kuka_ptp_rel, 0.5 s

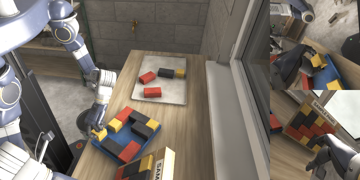R joints 91 18 -47 129 38 -105 -19, 340 -357 175, 0 0 -100, 100 0 0, 96, tips 15 -12 123, 21 106 124, 4 106 125, -13 107 122, -28 104 102. L joints 16 16 -59 112 45 -93 -60, 277 -61 97, 15 -7 -99, 41 91 0, 43, tips 16 -18 125, 24 -75 126, 7 -75 125, -10 -43 56, -22 -42 51. Torso joints 562. Base. Camera 572 -522 775, -19 73 -66, 98 21 -4

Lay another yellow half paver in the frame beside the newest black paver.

L: PTP_REL {A1 0.32, A2 -0.85, A3 -0.42, A4 -0.92, A5 -0.78, A6 0.91, A7 -1.76}
L: GRIP(27.6)
